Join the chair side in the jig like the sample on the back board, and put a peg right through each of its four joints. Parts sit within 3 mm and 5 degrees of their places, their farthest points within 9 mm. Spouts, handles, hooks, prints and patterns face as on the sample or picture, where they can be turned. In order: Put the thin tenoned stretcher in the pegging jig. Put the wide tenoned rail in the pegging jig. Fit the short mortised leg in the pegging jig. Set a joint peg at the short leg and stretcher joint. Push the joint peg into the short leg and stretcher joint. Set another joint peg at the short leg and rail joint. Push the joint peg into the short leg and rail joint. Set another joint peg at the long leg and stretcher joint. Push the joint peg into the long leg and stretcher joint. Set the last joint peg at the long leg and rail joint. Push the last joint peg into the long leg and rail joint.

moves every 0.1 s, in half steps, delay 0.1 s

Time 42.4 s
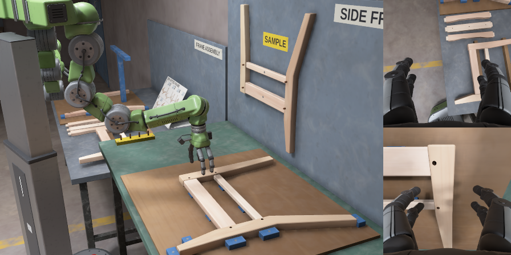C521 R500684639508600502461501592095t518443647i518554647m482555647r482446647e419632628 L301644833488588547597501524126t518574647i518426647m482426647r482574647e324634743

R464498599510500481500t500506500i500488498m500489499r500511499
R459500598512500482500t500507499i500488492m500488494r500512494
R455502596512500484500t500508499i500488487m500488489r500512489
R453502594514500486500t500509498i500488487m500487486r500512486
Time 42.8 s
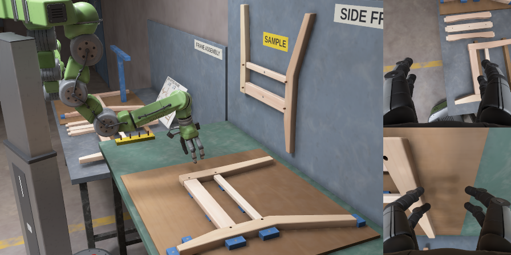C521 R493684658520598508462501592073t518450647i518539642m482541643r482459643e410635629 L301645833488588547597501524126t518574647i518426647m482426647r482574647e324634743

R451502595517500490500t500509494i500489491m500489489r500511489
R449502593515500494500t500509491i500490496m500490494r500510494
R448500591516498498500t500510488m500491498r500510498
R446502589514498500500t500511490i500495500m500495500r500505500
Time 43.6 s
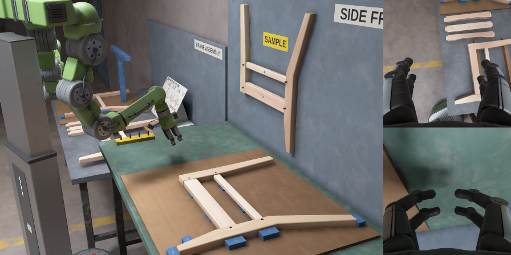C521 R468684702524594525461485591028t518476631i518520631m482520630r482480630e403639629 L301645833488588547597501524126t518574647i518426647m482426647r482574647e324634743

R448498591501498512500t500504500
R449500593499500512500t500500499i500497499m500498499r500502499
R449500595498500514500t500503498i500492497m500492497r500508497
R449498593494500515500t500501500i500498500m500498500r500502500
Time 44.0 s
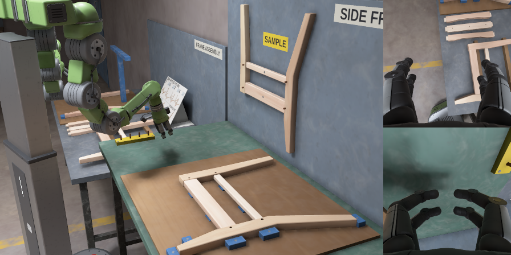C521 R458684720517595525462483591023t518479630i518518630m482519630r482481630e408638637 L301645833488588547597501524126t518574647i518426647m482426647r482574647e324634743

R451496595488500514500i500503501m500502501r500498501
R453498596486500514500t500500501
R453500596482500514500i500503501
R455502592479498513500
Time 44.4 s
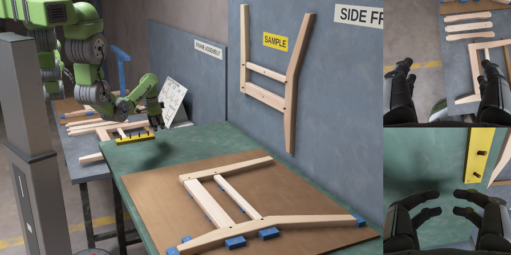C521 R446685743506599512464491593023t518480630i518519630m482519630r482481630e415630663 L301645833488588547597501524126t518574647i518426647m482426647r482574647e324634743

R461514579481498510500
R469528558485498508500
R482532532493498505500
R493528511
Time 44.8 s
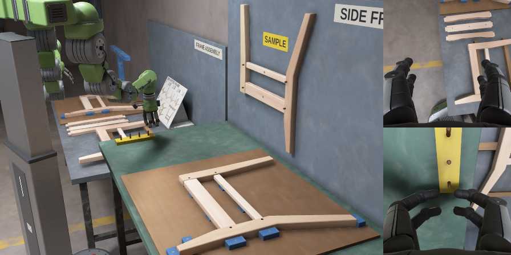C521 R438690757500600500463500593023t518480630i518519631m482519630r482481630e417619683 L301645834488588546597501524126t518574647i518426647m482426647r482574647e324634743

R500518498
hold
hold
R500500496500500500500
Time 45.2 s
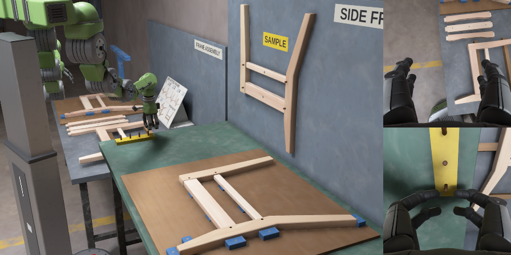C521 R438692757500600500463500593023t518480630i518519631m482519630r482481630e417619683 L301644833488588547597501524126t518574647i518426647m482426647r482574647e324634743

hold
R500500498t500504500i500497500m500498500r500502500
R502512498t500506500i500495500m500495500r500505500
R502524496500502500500i500495500
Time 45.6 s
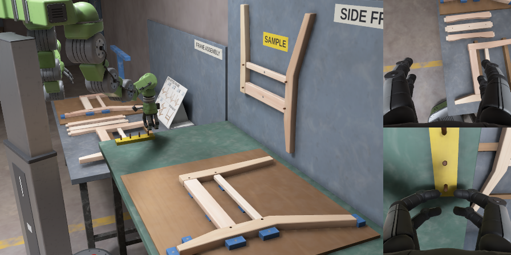C521 R438694757500600500463500593017t518484630i518517631m482517630r482483630e417619684 L301645833488588546597501524126t518574647i518426647m482426647r482574647e324634743

R501526494t500504500i500495500m500495500r500505500
R500518496i500495500m500495500r500505500
R500508498t500502500i500495500m500495500r500505500
Rt500503500i500495500m500495500r500505500
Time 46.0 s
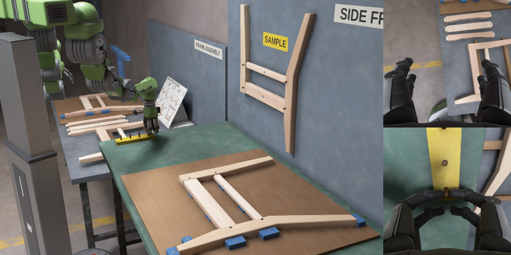C521 R438698757500600500464500593007t518488631i518511631m482511630r482489630e417619684 L301645833488588547597501524126t518574647i518426647m482426647r482574647e324634743

Rt500504500i500495500m500495500r500505500
Rt500499500i500500499m500495500r500505500
Rt500500499i500498499m500499500r500501500
Rt500505496i500491494m500494495r500506495
